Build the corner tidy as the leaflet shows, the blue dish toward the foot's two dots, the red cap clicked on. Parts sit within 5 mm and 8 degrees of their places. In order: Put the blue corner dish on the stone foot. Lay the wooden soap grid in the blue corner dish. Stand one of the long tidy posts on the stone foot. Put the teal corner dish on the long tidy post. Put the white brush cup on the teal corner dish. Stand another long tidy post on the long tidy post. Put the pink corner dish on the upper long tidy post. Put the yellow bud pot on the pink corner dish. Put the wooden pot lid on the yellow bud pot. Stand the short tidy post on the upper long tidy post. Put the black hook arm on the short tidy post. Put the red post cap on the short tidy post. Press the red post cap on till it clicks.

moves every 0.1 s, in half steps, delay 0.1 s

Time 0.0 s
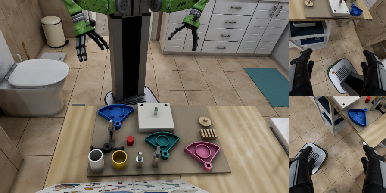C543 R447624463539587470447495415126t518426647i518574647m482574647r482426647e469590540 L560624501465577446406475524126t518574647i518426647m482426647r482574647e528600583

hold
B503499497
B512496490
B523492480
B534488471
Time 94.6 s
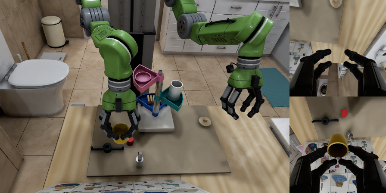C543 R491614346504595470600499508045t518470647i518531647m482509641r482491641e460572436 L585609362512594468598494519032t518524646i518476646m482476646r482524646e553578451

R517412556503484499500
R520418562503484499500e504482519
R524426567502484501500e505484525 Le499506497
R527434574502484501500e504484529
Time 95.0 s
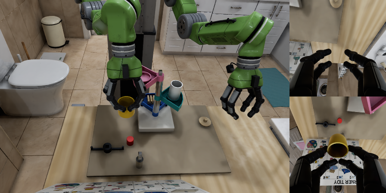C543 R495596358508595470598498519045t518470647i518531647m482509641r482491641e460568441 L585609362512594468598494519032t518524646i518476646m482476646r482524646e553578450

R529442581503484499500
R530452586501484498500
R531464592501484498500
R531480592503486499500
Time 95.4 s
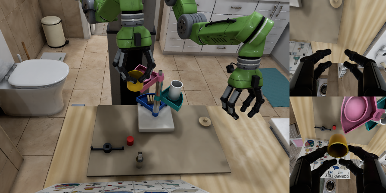C543 R503584378512595470595498532045t518470647i518531647m482509641r482491641e460566451 L585609362512594468598494519032t518524646i518476646m482476646r482524646e553578450

R530500586503486499500
R524516570501488498500
R515526545501492498500
R507526522502494501500
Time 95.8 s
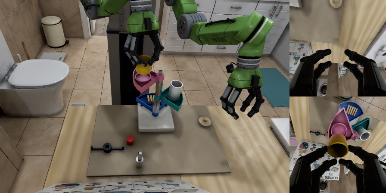C543 R508585391515595471592497539045t518470647i518531647m482509641r482491641e457568460 L585609362512594468598494519032t518524646i518476646m482476646r482524646e553578450

R503520509502496501500
R499512504
hold
hold
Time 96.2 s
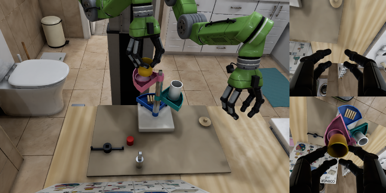C543 R509589393515595472591497541045t518470647i518531647m482509641r482491641e457570461 L585609362512594468598494519032t518524646i518476646m482476646r482524646e553578450

hold
R492504502501500496500
R486510500500500493500
R487512501
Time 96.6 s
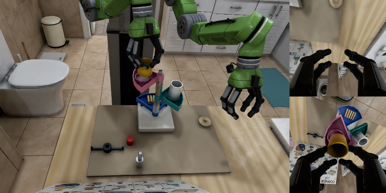C543 R508590393518595473591495541045t518470647i518531647m482509641r482491641e455571462 L585609362512594468598494519032t518524646i518476646m482476646r482524646e553578450

R492512502499500497500
R496510502
R498508503
R498508503
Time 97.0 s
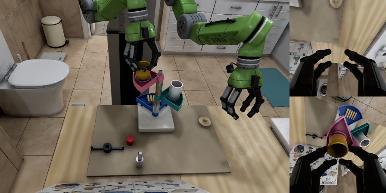C543 R507593393519594472591494541045t518470647i518531647m482509641r482491641e454573463 L585609362512594468598494519032t518524646i518476646m482476646r482524646e553578450

R499510502
R499510502
R499510502
R501508503
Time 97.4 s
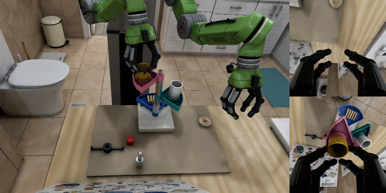C543 R507595393519594472591494541045t518470647i518531647m482509641r482491641e454574463 L585609362512594468598494519032t518524646i518476646m482476646r482524646e553578450

R501506503
R498504503
hold
hold
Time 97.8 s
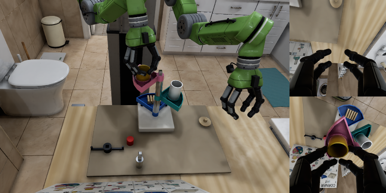C543 R507596393519594472591494541045t518470647i518531647m482509641r482491641e454575464 L585609362512594468598494519032t518524646i518476646m482476646r482524646e553578450

hold
Rt500508498i500488498
Rt500499500i500499500
Ri500501500m500501500r500499500
Rt500499500i500502500m500502500r500498500
Rt500499500i500502500m500503500r500497500
Rt500498500i500502500m500504501r500496501
Rt500492500i500508500m500517504r500483504
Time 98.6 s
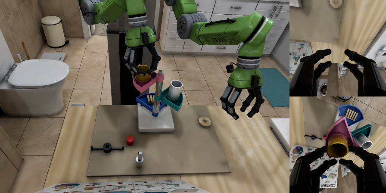C543 R507596393519594472591494541051t518468647i518534647m482511641r482489641e454575464 L585609362512594468598494519032t518524646i518476646m482476646r482524646e553578450

R499498502t500490500i500510500m500524505r500476505
Rt500493500i500507500m500523504r500477504
Rt500498500i500502500m500516502r500484502
Rt500501500i500498500
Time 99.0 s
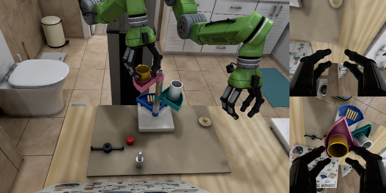C543 R507596393519594472591494541068t518459647i518542647m482534646r482466646e454575463 L585609362512594468598494519032t518524646i518476646m482476646r482524646e553578450

Rm500504500
Rm500502500r500498500
hold
hold
R499478502 L496504512500506500500t500498500i500503500m500502500r500497500
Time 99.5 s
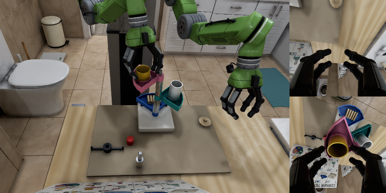C543 R507596393519594472591494541065t518460647i518540647m482539646r482461646e454575463 L585609362512594468598494519032t518524646i518476646m482476646r482524646e553578450

R494458501 L492512522502516501500t500491497i500513496m500513496r500487496
R477446491500502500500e507476483 L489520534503524502500t500498499i500503499m500503499r500497499
R457448478501506503500 L489526541504530501500t500491497i500513496m500513496r500487496
R436466463499506504500 L488530543504534501500t500504502i500494502m500494502r500506502
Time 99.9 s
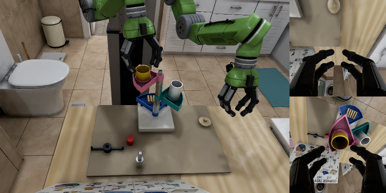C543 R501585389517594472592495538065t518460647i518540647m482539646r482461646e455570461 L583614370505595469600495500016t518517644i518485644m482485644r482515644e552581456

R420492454499508504500 L487534544505536503500
R413508450497508505500 L485536543504536505500m500492503
R411518449497508505500 L488538543502534504500
R413524450497508505500 L488540543501536503500
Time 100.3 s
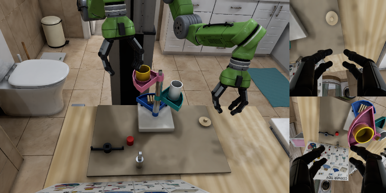C543 R482588378513595470594498533065t518460647i518540647m482539646r482461646e451570457 L580622379494595471596498473028t518522647i518478646m482478647r482522646e551584463

R416528452497508505500 L488540543501536503500
R418532453497508505500e492510490 L490540539501536503500e496522524
R418536453497508505500 L489542536499536504500
R418542453497508505500 L491546535497536505500
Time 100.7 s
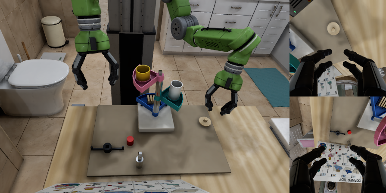C543 R465595367508595468596501528065t518460647i518540647m482539646r482461646e447573454 L577631387484595473586500448029t518522647i518478646m482478647r482522646e550588468

R421544456495508507500 L490548532497536505500
R434548462495506507500 L492550526495534504500
R449546472497506505500 L495548521495532504500
R468538483 L497540515496526502500
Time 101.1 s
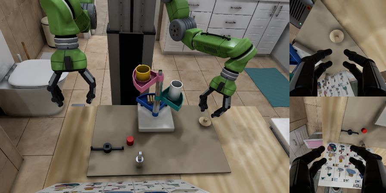C543 R452605359504594467597504524065t518460647i518540647m482539646r482461646e444577450 L576642392474593475570500429029t518522647i518477646m482478647r482522646e550591471

R486528493496502502500 L498528511496520502500
R496514499 L500518507497512501500
L501512503499506502500
Re501518488
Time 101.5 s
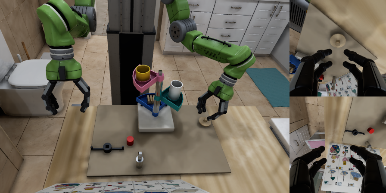C543 R450608358503594466597506523065t518460647i518540647m482539646r482461646e444579451 L576646392471593476564500423029t518522647i518477646m482478647r482522646e550592471

R499500502e501518491 L499500502e502498497
hold
hold
hold
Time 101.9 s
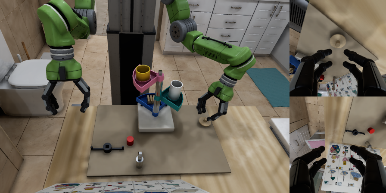C543 R450608358503594466597506523065t518460647i518540647m482539646r482461646e444581450 L576646392471593476564500423029t518522647i518477646m482478647r482522646e550592471

L499498502498502499500
L499506502
L498522503
L497532501
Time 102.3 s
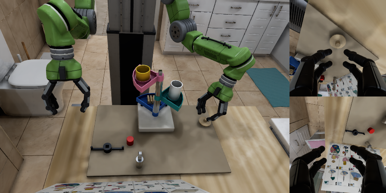C543 R450608358503594466597506523065t518460647i518540647m482539646r482461646e444581450 L576648392471593476563499423029t518522647i518477646m482478647r482522646e550592471

L499536502
L500528500
L499520502
L499510502500500500500
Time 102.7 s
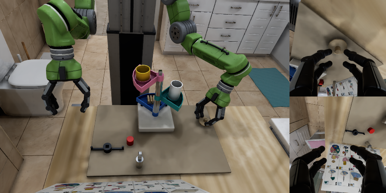C543 R450608358503594466597506523065t518460647i518540647m482539646r482461646e444581450 L575655392471593476563500422029t518522647i518478646m482478647r482522646e550594471

hold
L501500503
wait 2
L499500502t500495500i500504500m500505500r500496500
hold
Lt500495500m500505500r500496500
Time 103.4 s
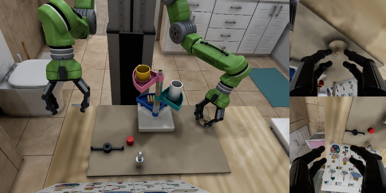C543 R450608358503594466597506523065t518460647i518540647m482539646r482461646e444581450 L575655392471593476563500422026t518521647i518478646m482479647r482521646e550594471

Lt500495500i500504500m500505500r500496500
Lt500495500i500504500m500505500r500496500
Lt500495500i500504500m500505500r500496500
Lt500495500i500504500m500505500r500496500
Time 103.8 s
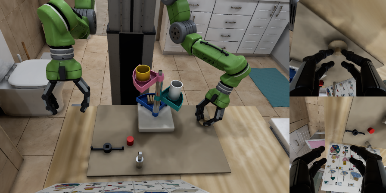C543 R450608358503594466597506523065t518460647i518540647m482539646r482461646e444581450 L575655392471593476563500422015t518514647i518483646m482486647r482516646e550594471

Lt500499500i500504500m500505500r500496500
Li500499500m500505500r500496500
Lm500505500r500496500
Li500499500m500505500r500496500
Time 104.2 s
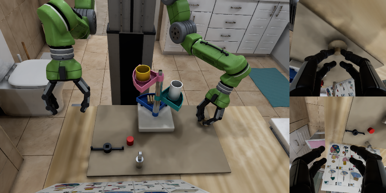C543 R450608358503594466597506523065t518460647i518540647m482539646r482461646e444581450 L575655392471593476563500422014t518514647i518484646m482491647r482511646e550594471

Lm500505500r500496500
Lr500496500
Lr500495500
Lt500498500i500501500m500503499r500499500
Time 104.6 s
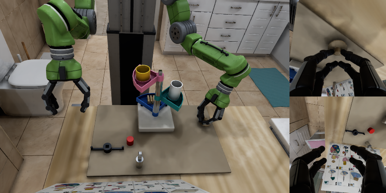C543 R450608358503594466597506523065t518460647i518540647m482539646r482461646e444581450 L576655392471593476563500422013t518514647i518484646m482495647r482508647e550594471

Lt500495498i500506498m500508496r500494497
Lt500491496i500511496m500513493r500489494
Lt500490496i500513495m500514493r500487494
L499490502r500488494
L499474502t500492497i500511496m500512494r500489495
L497452493501498498500t500495498i500507498m500508496r500493497
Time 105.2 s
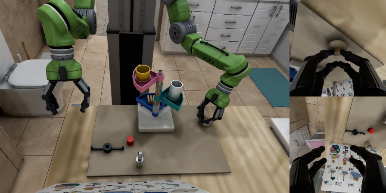C543 R450608358503594466597506523065t518460647i518540647m482539646r482461646e444581450 L576653392471593476563500422011t518512646i518485646m482496646r482507646e550593471

L492434483501494498500t500497499i500505499m500506498r500495498
L485418475501490498500i500506498m500507497
L475408473501488498500t500495498i500508497m500508496r500493497
L467406475501486498500t500494497i500509496m500510495r500491496
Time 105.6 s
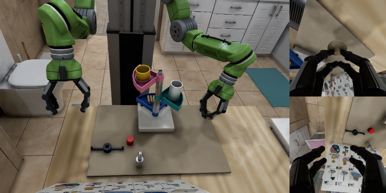C543 R450608358503594466597506523065t518460647i518540647m482539646r482461646e444581450 L573637387475593475568499427012t518513647i518484646m482496647r482508646e550590469

L457406475499486497500t500493497i500510496m500511495r500490495
L449410479501488498500t500492497i500511496m500512494r500488495
L440414481500488500500t500491496i500512495m500513493r500487494
L435418485500488500500e487478486
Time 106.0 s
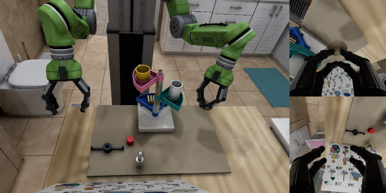C543 R450608358503594466597506523065t518460647i518540647m482539646r482461646e444581450 L560615382480594472576497435011t518512646i518485646m482496646r482508646e548584467

L430422488500488500500i500512496e487480486
L425424489500488500500m500513494
L420428493500486500500
L416434498501486498500
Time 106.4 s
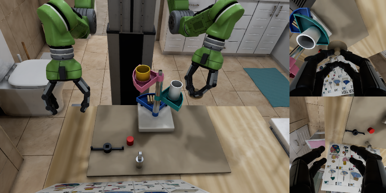C543 R450608358503594466597506523065t518460647i518540647m482539646r482461646e444580450 L546601380483594470582496442011t518512646i518485646m482496646r482508646e544579465

L414438501498488499500
L411442506498488499500
L408446510500488500500
L407454516500488500500
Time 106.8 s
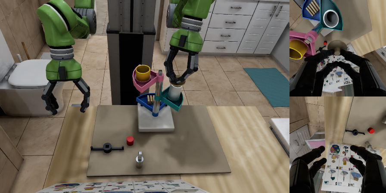C543 R450608358503594466597506523065t518460647i518540647m482539646r482461646e444580451 L527589380488594468587494451011t518512646i518485646m482496646r482508646e539573464

L405462522498488499500
L408474531498488499500
L416488541499488502500
L436504543499490502500
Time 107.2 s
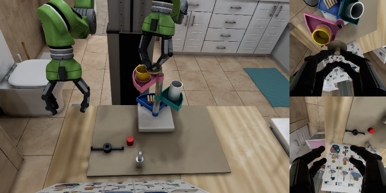C543 R450608358503594466597506523065t518460647i518540647m482539646r482461646e444580450 L508583386492594466591493459011t518512646i518485646m482496646r482508646e534569467

L464514538500494500500
L487516530500496500500t500493498i500511496m500511495r500489496
L496514519t500496499i500507498m500507497r500494498
L499508512t500497499i500505498m500506497r500495498
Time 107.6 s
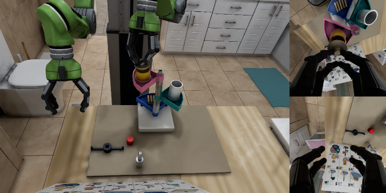C543 R450608358503594466597506523065t518460647i518540647m482539646r482461646e444580450 L503586393494594465593492463011t518512647i518485646m482496646r482508646e534571472

hold
hold
L501498503500498500500
hold
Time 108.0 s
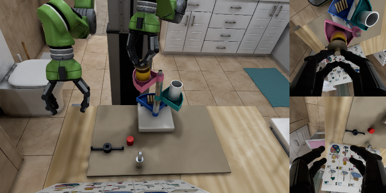C543 R450608358503594466597506523065t518460647i518540647m482539646r482461646e444580450 L503586393494594465593493463012t518513647i518484646m482496646r482508646e534571472

hold
L503500502
L504500501
L504502501
L504504501e501508496
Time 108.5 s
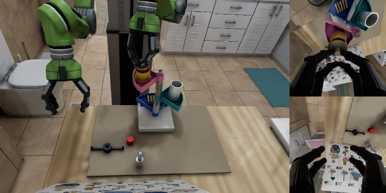C543 R450608358503594466597506523065t518460647i518540647m482539646r482461646e444580450 L503587393494594465593492464012t518513647i518484646m482496646r482508646e535571472

L503506502500498500500e499508497
Re499500497 L502508501e499508497
L501510503
L501510503
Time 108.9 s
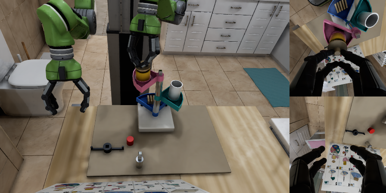C543 R450608358503594466597506523065t518460647i518540647m482539646r482461646e444581450 L503588393494594466593493464012t518513647i518484646m482496646r482508646e535573472

L501508503
L501506503
L501504503
hold
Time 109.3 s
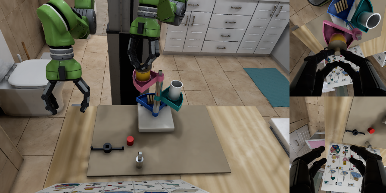C543 R450608358503594466597506523065t518460647i518540647m482539646r482461646e444581450 L504590393494594465593492464012t518513647i518484646m482496646r482508646e535574473

hold
Lt500497499i500504499m500505498r500496498
Lt500499500i500501500m500502500r500498500
Lt500501500i500499500m500499500r500501500
Lt500502500i500499500m500499500r500501500
Lt500502500i500498500m500498500r500502500
Lt500503500i500497500m500497500r500503500
Lt500506500i500494500m500493500r500507500
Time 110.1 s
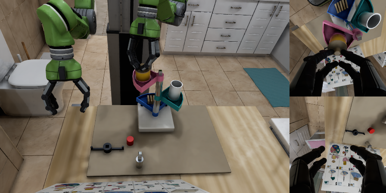C543 R450608358503594466597506523065t518460647i518540647m482539646r482461646e444581450 L504590393494594466593492464018t518516647i518482646m482493647r482511647e535574472

Lt500509500i500490500m500484500r500512500
hold
hold
Lt500501500
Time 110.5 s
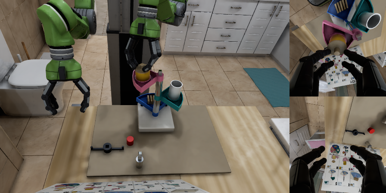C543 R450608358503594466597506523065t518460647i518540647m482539646r482461646e444581450 L504590393494594466593493464034t518524647i518473646m482479647r482522647e535574473

Lt500499500
hold
hold
R521502495500496500500t500506500i500495500m500494500r500506500 L502476501
R542506488501490498500t500511500i500489500m500489500r500511500 L507454500
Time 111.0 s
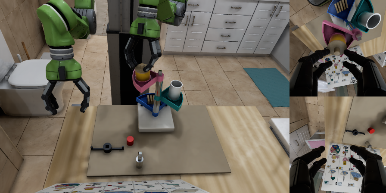C543 R452609358503594466597505524063t518461647i518540647m482539646r482461646e444581450 L504589393494594465593493464034t518523647i518472646m482478647r482523647e535573472

R565512479501482498500t500508500i500492500m500493500r500507500 L533448491501498498500i500501500
R583516475501476498500t500504499i500493499m500493499r500507499 L564456478502494497500i500502500
R593520471502474497500t500502500i500498500m500499500r500501500 L588478468501494496500i500504500
R598522470501474496500t500503500i500496500m500497500r500503500 L600498464499494497500i500504500
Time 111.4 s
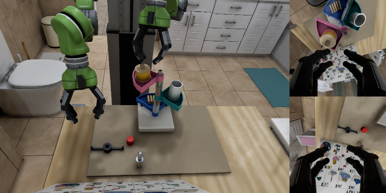C543 R471613351511594469591503542045t518469646i518531647m482530646r482470646e449579443 L518580387497594466594491467032t518523647i518475646m482478647r482523647e536567469

R598526470501472496500t500508499i500489498m500491499r500509499 L603512464499492497500i500504500
R598528470498472496500t500501500i500498500m500499500r500501500 L603518464501492496500
R595530471496472495500t500506499i500491498m500491499r500509499 L601524465499492494500
R593532471497472493500t500498501i500504501m500503501r500497501 L599528466499492494500
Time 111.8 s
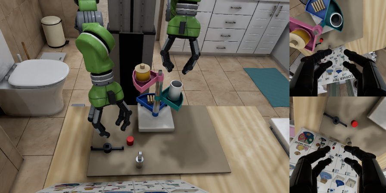C543 R490619345518594472582501557036t518474646i518525646m482526646r482474646e456577435 L538584380500594467595490472029t518523647i518478646m482478647r482523647e540569464

R587538472497472493500 L599530466499492494500
R581544473496474495500i500505501 L598532463499492494500
R561542482495480497500r500498500 L595536464499492494500
R537536489495486497500 L594540465499492494500
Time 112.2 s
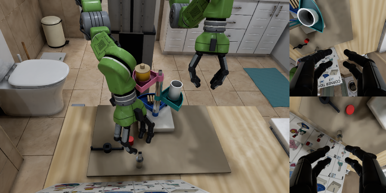C543 R507628340526593475570500571039t518473647i518528647m482528647r482472647e462574428 L559591372505594468597487477028t518523647i518478646m482478647r482523647e545572457

R519528496498490496500 L593544467499492494500
R507518500498494496500 L588548471499492494500
R499508502498496499500 L577550473498492496500
L565550477498494496500
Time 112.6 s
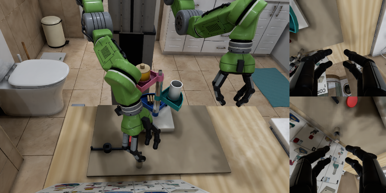C543 R510633339528593475566500575039t518472647i518528647m482528647r482472646e463574427 L579602365508595469597486482028t518523647i518478646m482478647r482523647e552575451

L542544485498496496500
L519532494498496496500
L503516499
L496504502
